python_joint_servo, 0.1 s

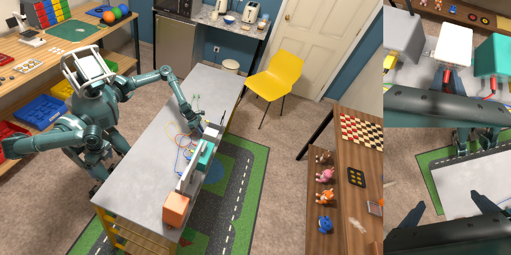R joints -5 124 31 107 -50 101 -148, 339 -340 262, 0 0 -100, 0 100 0, 110. L joints 110 46 -121 93 -113 46 62, 635 266 47, 65 0 -76, 1 -100 1, 19. Torso joints 247. Base. Camera 845 -765 1160, -19 67 -72, 92 38 11
right.servo_j([-0.081, 2.163, 0.545, 1.860, -0.867, 1.757, -2.591])
right.gripper.move(0.110)
left.servo_j([1.914, 0.799, -2.120, 1.616, -1.979, 0.805, 1.074])
left.gripper.move(0.019)
torso.move(0.247)
base.move(0.000, 0.000, 0.000)

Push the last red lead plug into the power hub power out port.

left.servo_j([1.913, 0.800, -2.120, 1.621, -1.990, 0.803, 1.083])
left.gripper.move(0.026)
